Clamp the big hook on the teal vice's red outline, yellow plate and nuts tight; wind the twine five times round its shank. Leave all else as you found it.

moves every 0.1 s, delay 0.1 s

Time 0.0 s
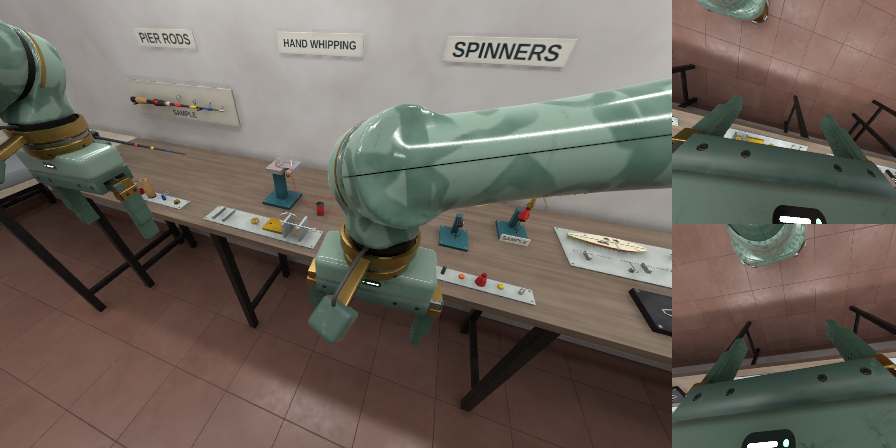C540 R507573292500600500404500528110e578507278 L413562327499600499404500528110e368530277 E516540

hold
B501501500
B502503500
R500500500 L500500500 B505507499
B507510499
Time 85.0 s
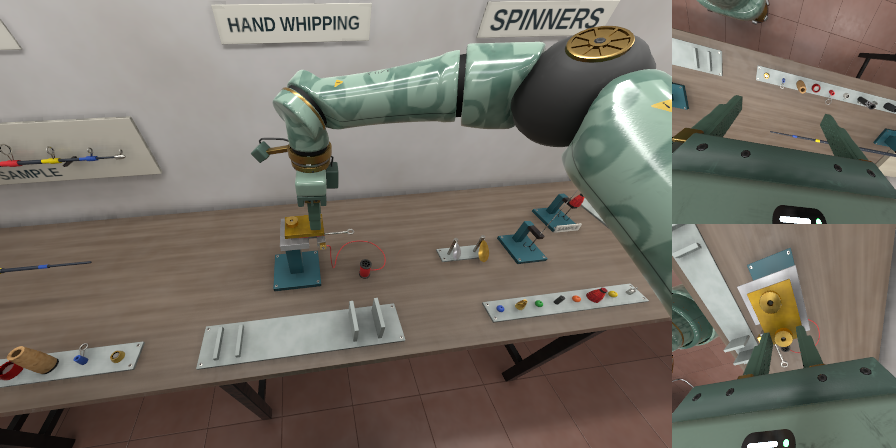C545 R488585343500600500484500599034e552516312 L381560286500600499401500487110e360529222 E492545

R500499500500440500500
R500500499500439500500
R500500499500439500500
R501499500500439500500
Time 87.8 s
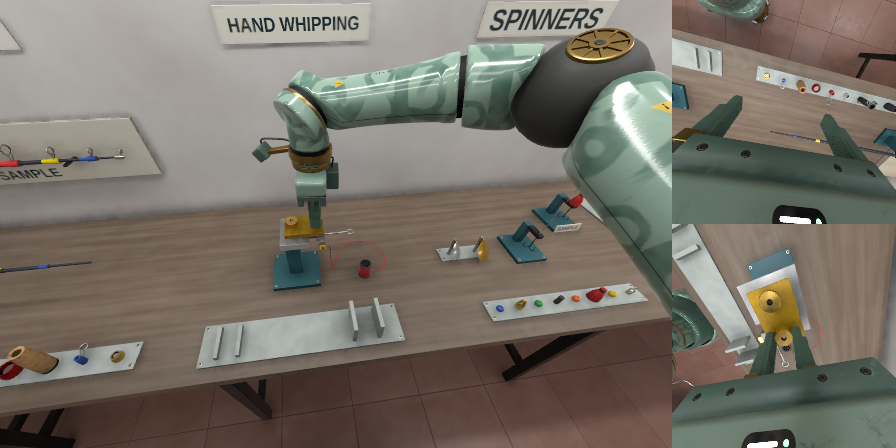C545 R488585343500600500520500598022e552516312 L381560286500600499401500487110e359529222 E492545

R500500501500561500500
R500500500500562500500
R500500500500561500500e500500500
R500500500500561500500
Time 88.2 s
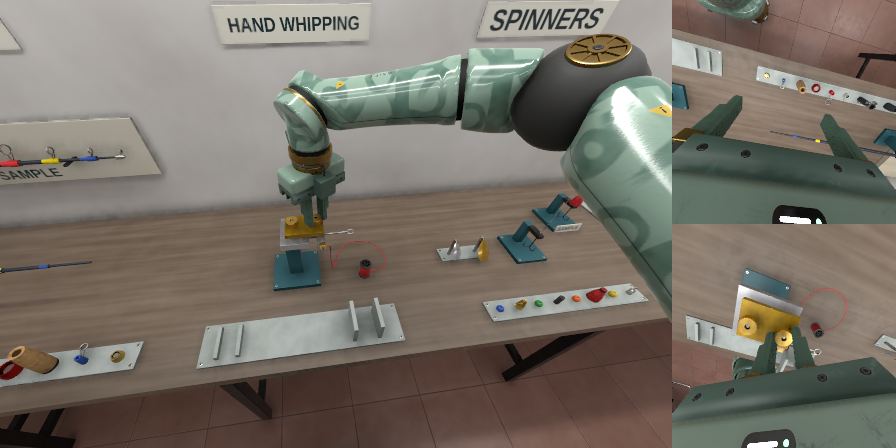C545 R488585343500600500584500555022e552517312 L381560286500600499401500487110e359529222 E492545

R500500500500561500500
R500500500500562500500
R500500500500561500500
R500500500500561500500
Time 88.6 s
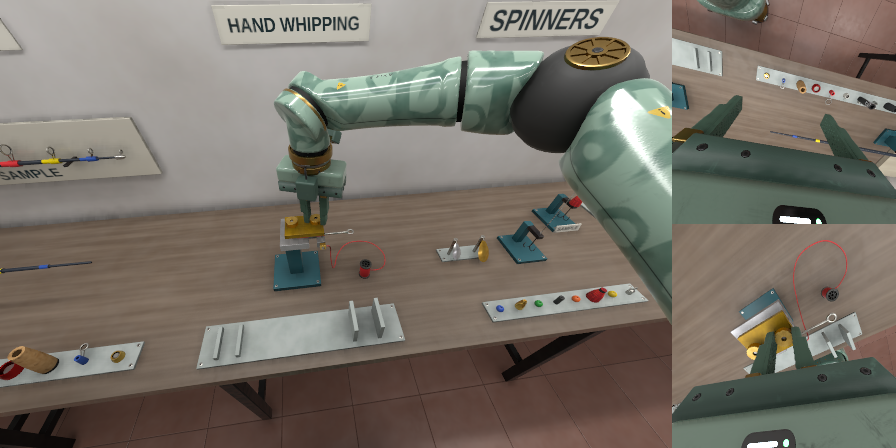C545 R488585343500600500595500470022e553518313 L381561286500600499401500487110e360529222 E492545

R500500500500562500500
R500500500500562500500
R500500500500561500500
R500500500500561500500
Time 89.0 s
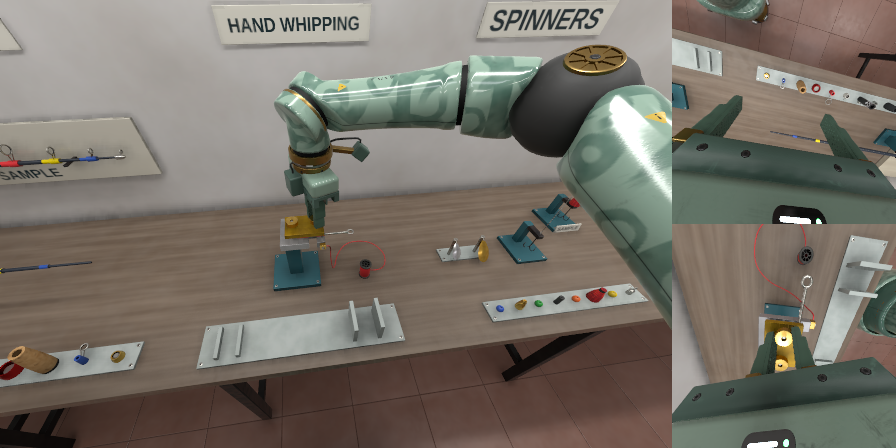C545 R488585343500600500535500406022e553519313 L381560286500600499401500487110e360529222 E492545

R500500500499561500500
R500500500499562500500
R500500500500548500512
R500500500500524500500
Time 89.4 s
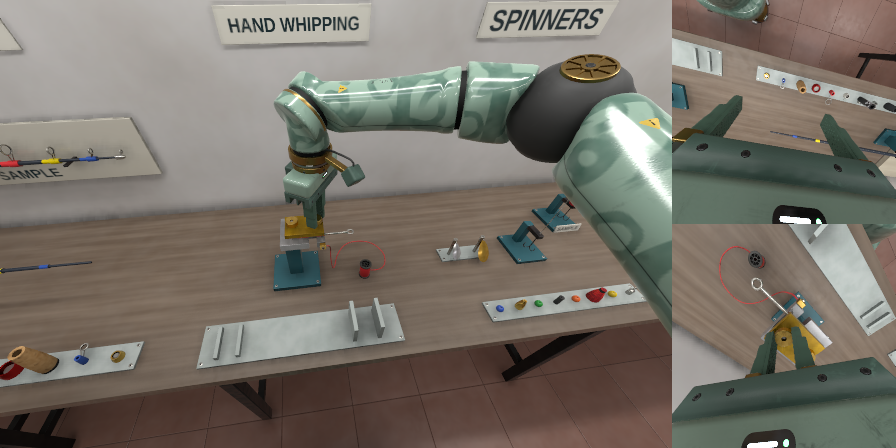C545 R488585343500600500446500416024e554521313 L381560286500600499401500487110e359529222 E492545

hold
hold
R501499499500486500500
R501499500500462500500
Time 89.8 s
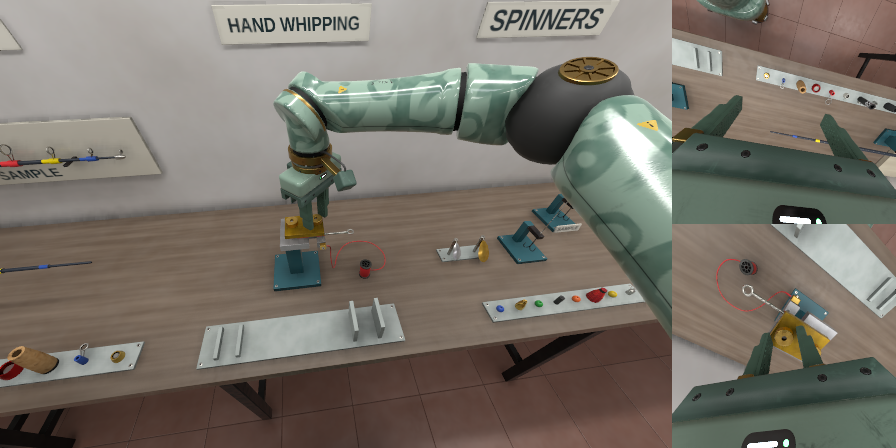C545 R488586343500600500442500419034e554521313 L381561286500600499401500487110e360529222 E492545

R500499500500445500500
R500499500500439500500
R500499499500439500500
R500499499500439500500
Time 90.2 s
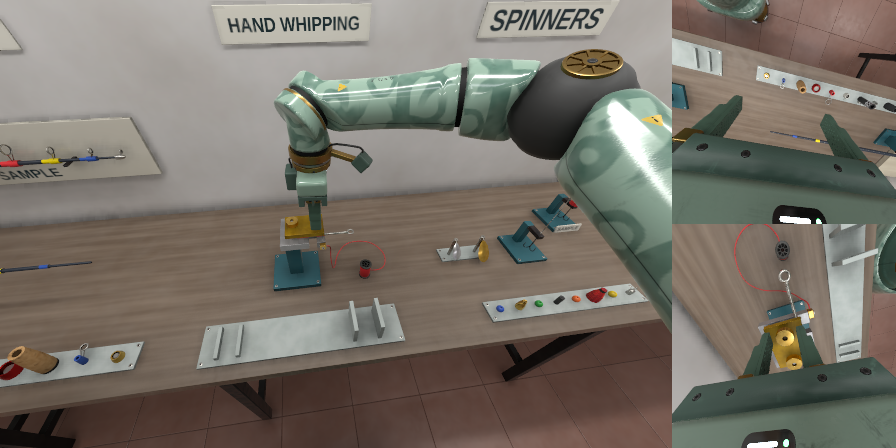C545 R488585343500600500527500404034e553520313 L381561286500600499401500487110e360529222 E492545

R500499499500438500500
R500499500500439500500
R500499500500439500500
R500499500500439500500
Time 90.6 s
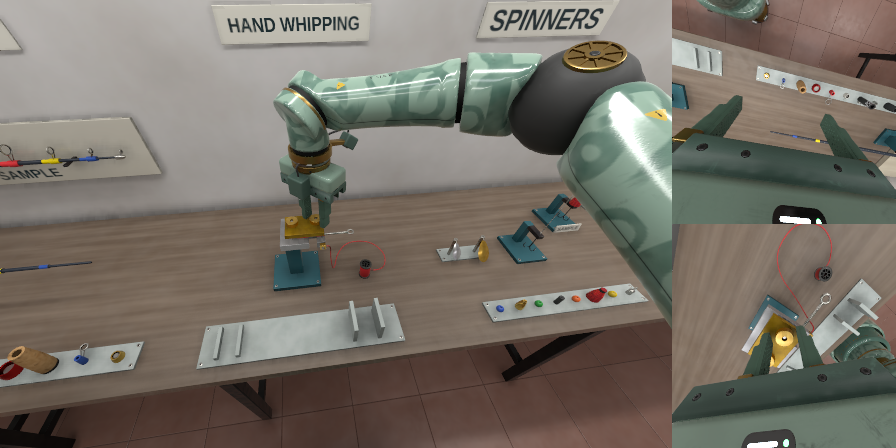C545 R488585343500600500592500461034e552518313 L381561286500600499401500487110e360529222 E492545

R500500499500439500500
R500500499500439501500
R501499500500439501500
R501499500500439500500
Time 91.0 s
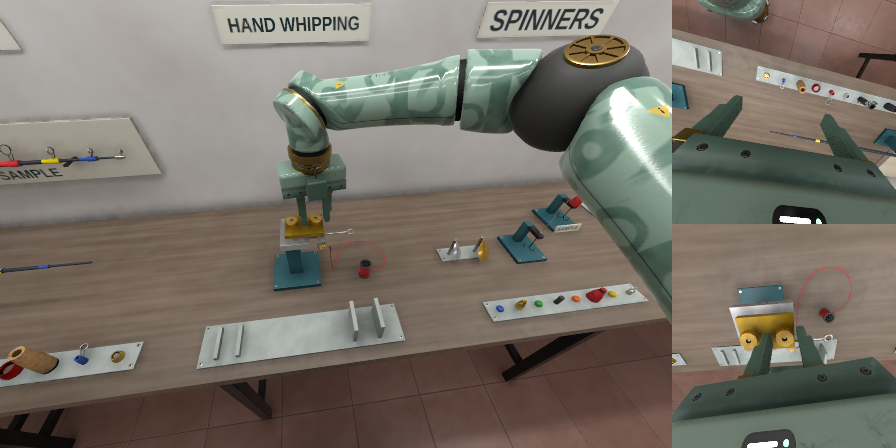C545 R488585343500600500588500548034e552517312 L381561286500600499401500487110e360529222 E492545

R500499499500439500500
R500499499500439500500
R500500500500439500500
R500500500500439500500
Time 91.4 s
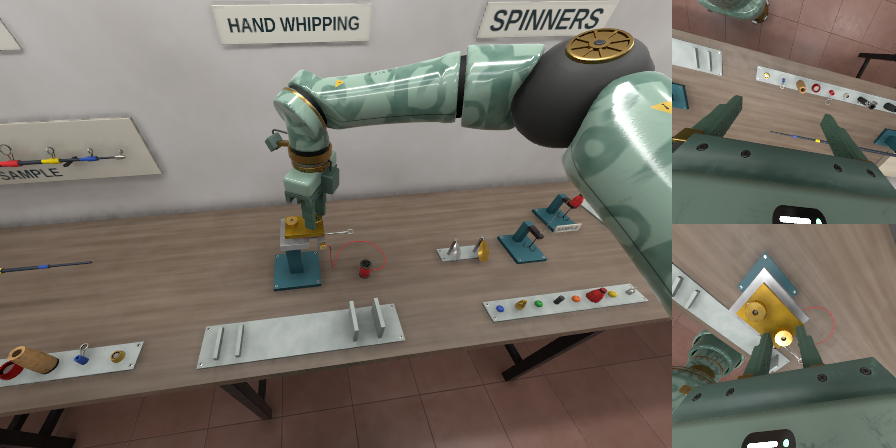C545 R488585343500600500529500596034e552516312 L381561286500600499401500487110e360529222 E492545

R500500500500439501500
R501499499500439501500
R501499499500439500500
R500499500500438500500
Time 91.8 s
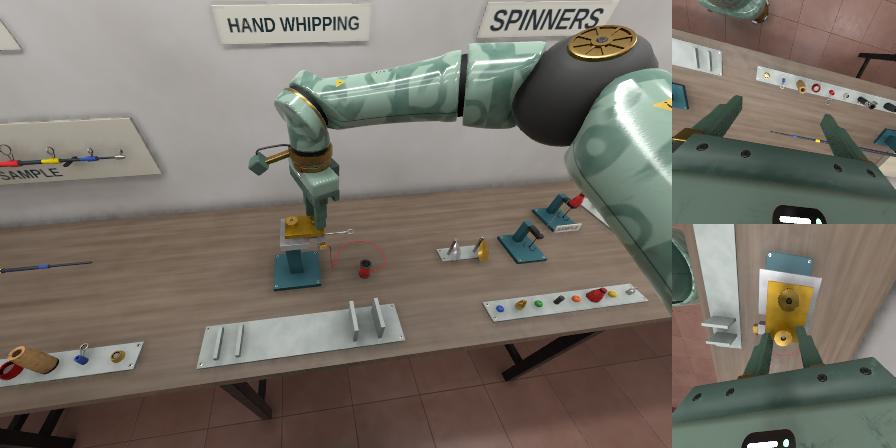C545 R488585343500600500434500575034e552515312 L381560286500600499401500487110e359529222 E492545

R500500500500439500500
R500500500500439500500
R500499499500439500500
R500499499500438500500
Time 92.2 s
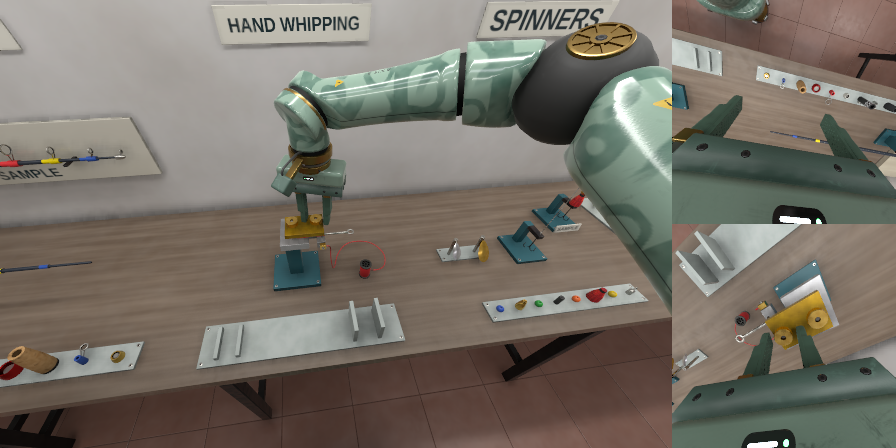C545 R488585343500600500400500507034e552515312 L381561286500600499401500487110e360529222 E492545

R500499499500452500500
R501499500500476500500
R501500500500493500500
hold
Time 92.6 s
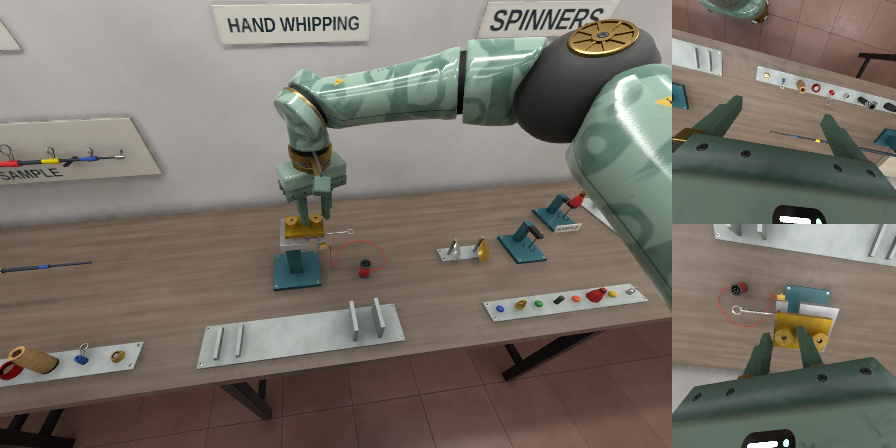C545 R488585343500600500411500454034e551515312 L381561286500600499401500487110e360529222 E492545

hold
R500499499500501500466
hold
hold
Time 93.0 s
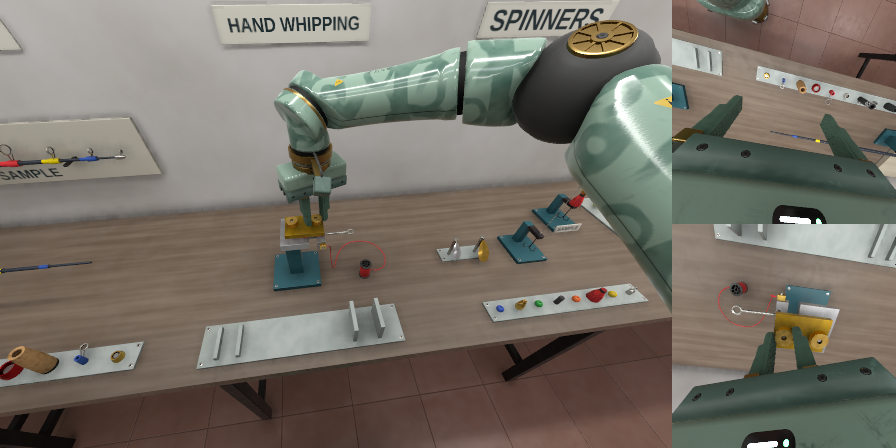C545 R488585343500600500411500454023e552515312 L381561286500600499401500487110e360529222 E492545

hold
R500499500500513500500
R500499500500537500500
R500499500500555500500
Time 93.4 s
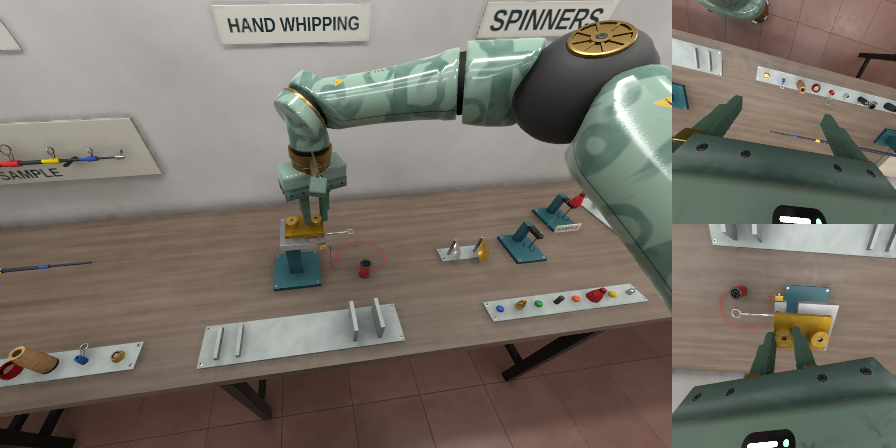C545 R488585343500600500406500467023e551515312 L381560286500600499401500487110e360529222 E492545

R500499500500560500500
R500499500500561500500
R500499500500561499500
R500499500500561499500
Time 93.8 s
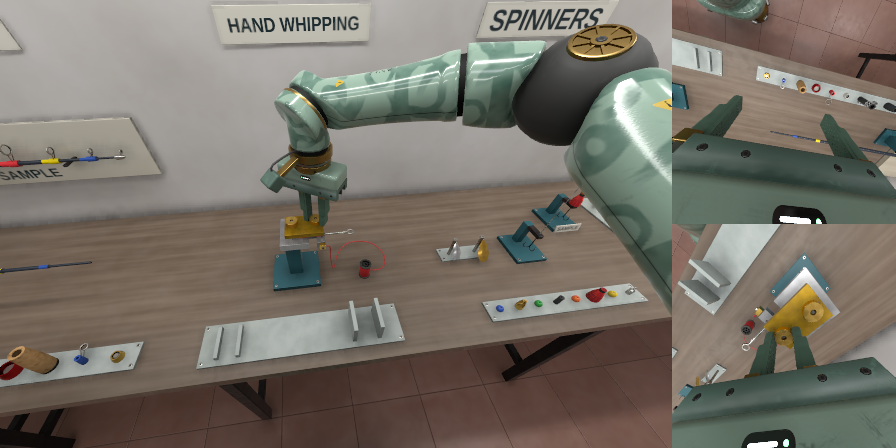C545 R488585343500600500414500551023e552516312 L381560286500600499401500487110e359529222 E492545

R500499500500562500500
R500499500501562500500
R500499500500561500500
R499499500500561500500
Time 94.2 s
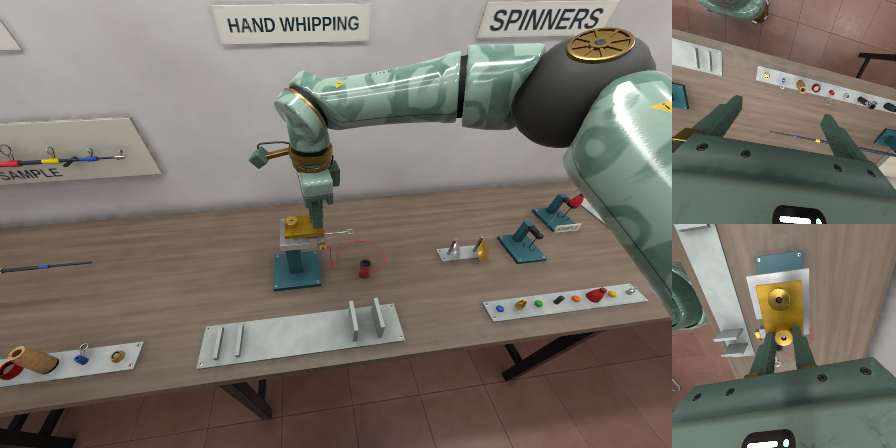C545 R488585343500600500487500599023e552516312 L381560286500600499401500487110e359529222 E492545

R499499500500561500500
R499499501500561500500
R499499501500561500500e498499500
R500499501500561500500
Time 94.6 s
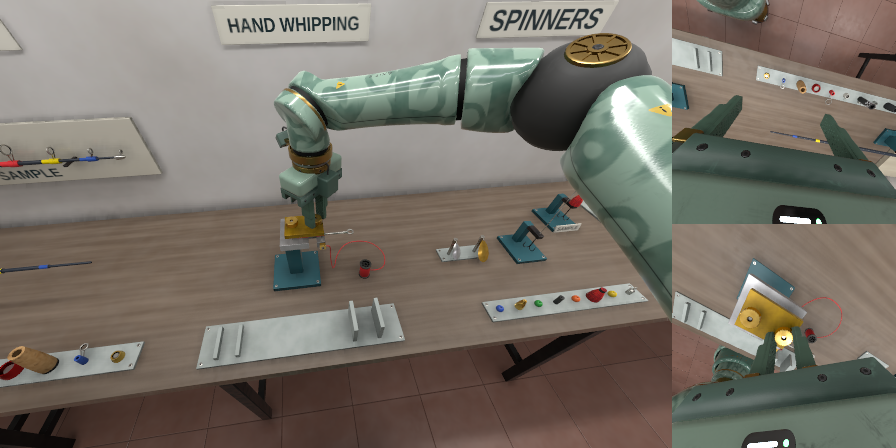C545 R488585343500600499569501572023e552517313 L381560286500600499401500487110e359529222 E492545

R500499501501561500500
R500499501501561499500
R500499501500561499500
R500499501500561500500
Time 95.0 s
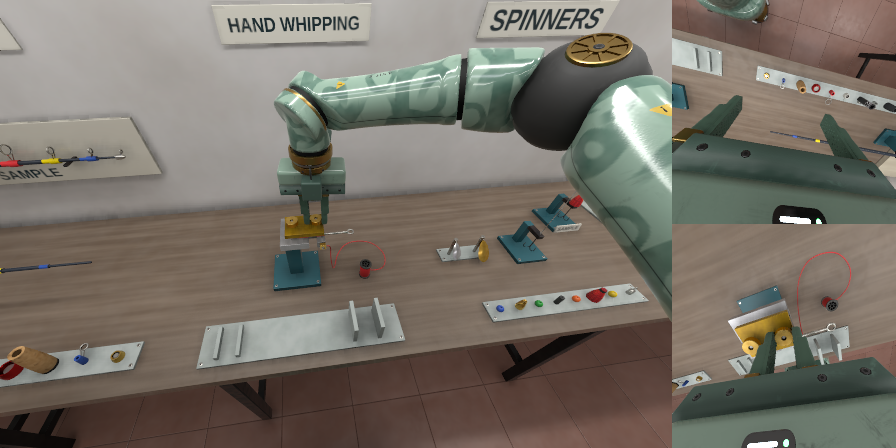C545 R488585343500600500600500491023e552517312 L381560286500600499401500487110e359529222 E492545

R500499501501561500500
R500499501501561499500
R500499501500561499500
R500499500500561500500
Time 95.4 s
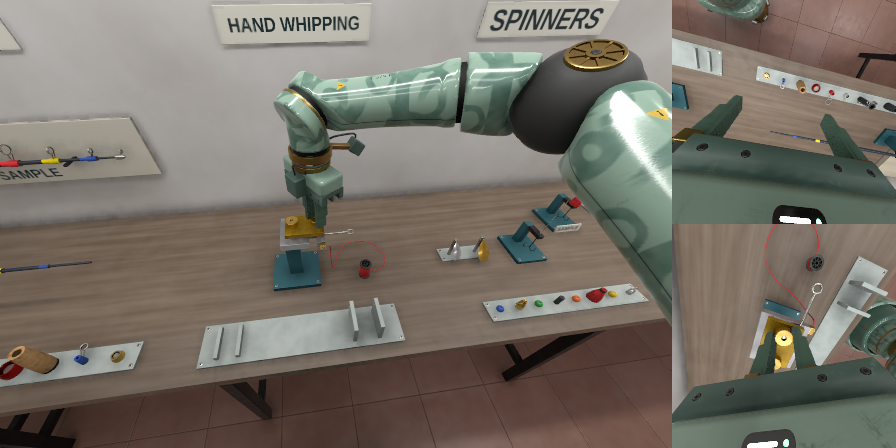C545 R488585343500600500555500417023e553518313 L381560286500600499401500487110e359529222 E492545

R500499500500561500500
R500499500500562500500
R500500500500562500500
R500500500500548500512
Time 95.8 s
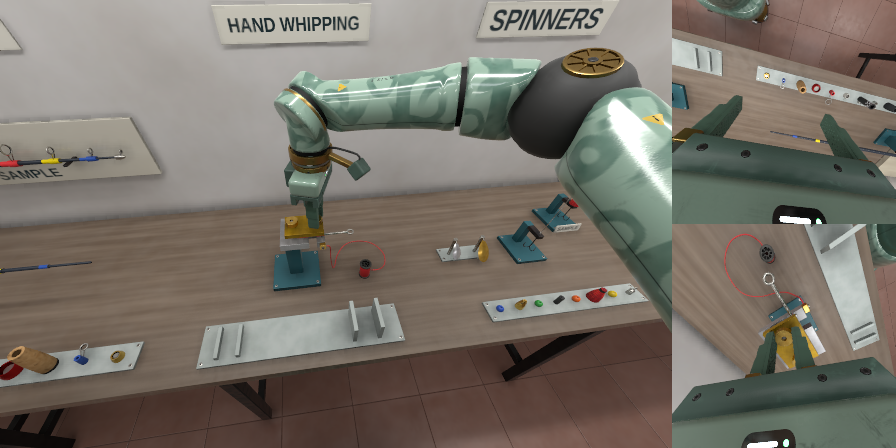C545 R488585343500600500469500405022e553520313 L381560286500600499401500487110e359529222 E492545

R500499501500524500500
hold
R500500499
R500500499500487500500
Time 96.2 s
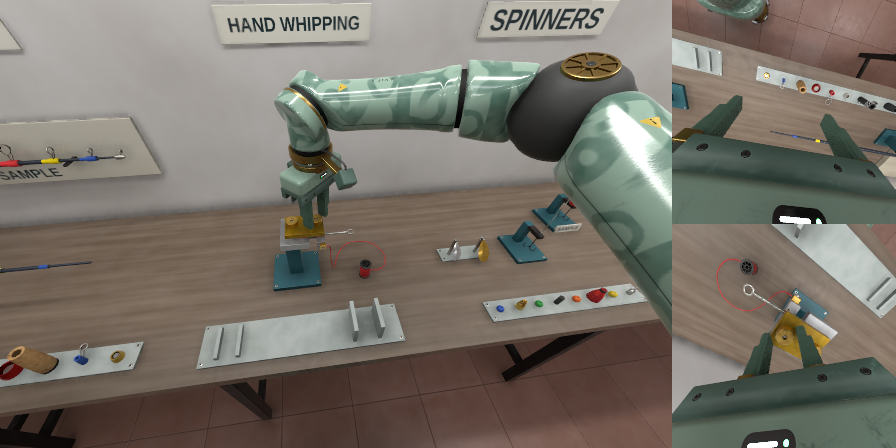C545 R488585343500600500441500420034e553521313 L381560286500600499401500487110e360529222 E492545

R500499499500465500500
R500499499500448500500
R500499499500443500500
R501499500500442500500
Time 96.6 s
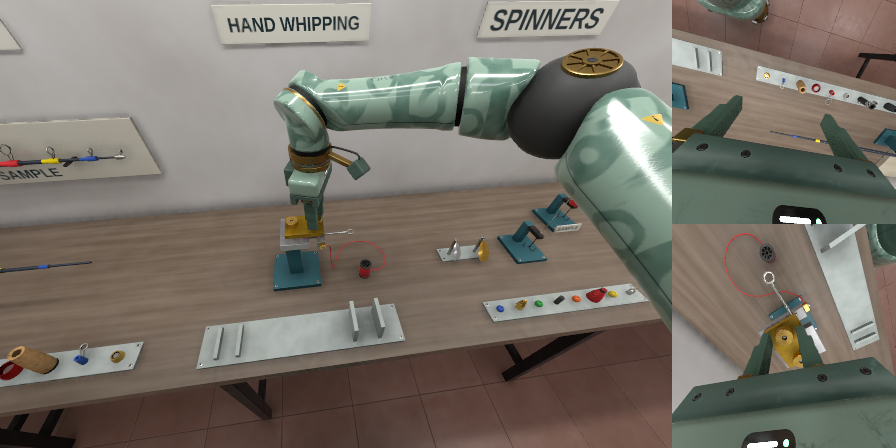C545 R488585343500600500501500400034e553519313 L381560286500600499401500487110e360529222 E492545

R500499500500442500500
R500500499500442500500
R500500499500442500500
R500499500500442501500
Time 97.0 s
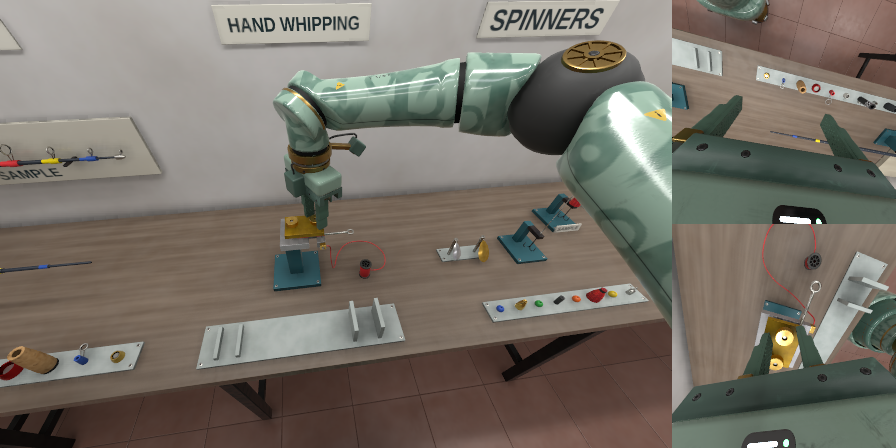C545 R488585343500600500568499427034e552518313 L381560286500600499401500487110e360529222 E492545

R500499500500442501500
R501499500500443500500
R501499499500442500500
R500499500500455500500
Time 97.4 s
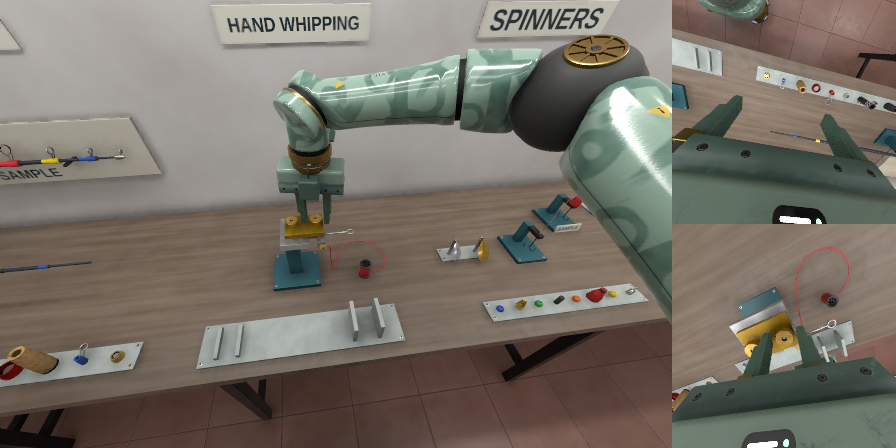C545 R488585343500600500600500503034e552517312 L381560286500600499401500487110e360529222 E492545

R500500500500477501500
hold
hold
hold
